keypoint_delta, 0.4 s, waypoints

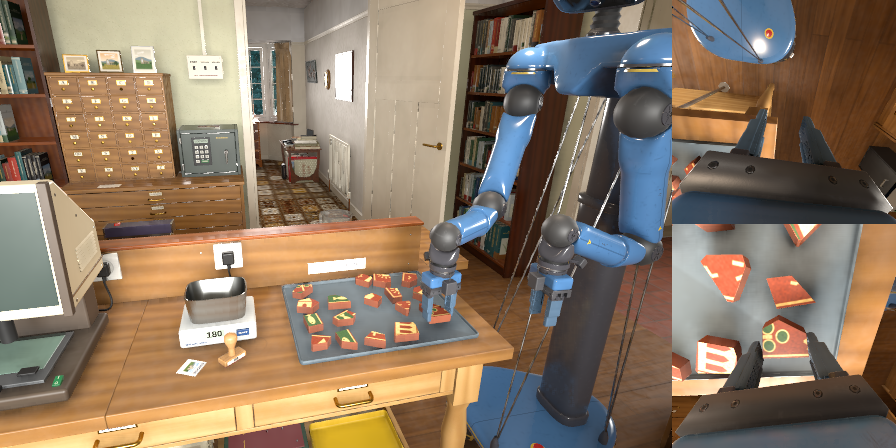R 281 599 958, 0 100 0, 93 0 37, 60. L 515 548 868, 0 100 0, 16 0 -99, 46. Base. Camera 642, 0 34 94, 100 0 0

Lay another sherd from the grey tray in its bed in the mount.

R520430548499498518491502468 L500500500 B500500500
